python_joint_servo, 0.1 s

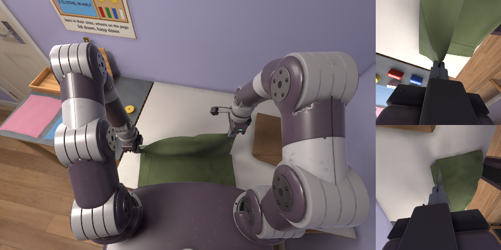R joints -2 3 45 103 0 30 91, 375 -179 1024, -1 0 -100, -100 -1 1, 3. L joints 9 48 3 130 -2 -1 -97, 352 236 910, -1 0 -100, -100 -1 1, 4. Torso joints 803. Base. Head 0 58. Camera 17 0 1664, 53 0 -85, 0 -100 0
right.servo_j([-0.030, 0.047, 0.777, 1.799, 0.004, 0.524, 1.589])
right.gripper.move(0.003)
left.servo_j([0.161, 0.835, 0.055, 2.268, -0.029, -0.009, -1.696])
left.gripper.move(0.004)
torso.move(0.803)
base.move(0.000, 0.000, 0.000)
head.move(0.002, 1.011)

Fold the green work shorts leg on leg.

right.servo_j([-0.030, 0.044, 0.778, 1.802, 0.004, 0.523, 1.590])
left.servo_j([0.161, 0.832, 0.058, 2.269, -0.019, -0.011, -1.706])
left.gripper.move(0.002)
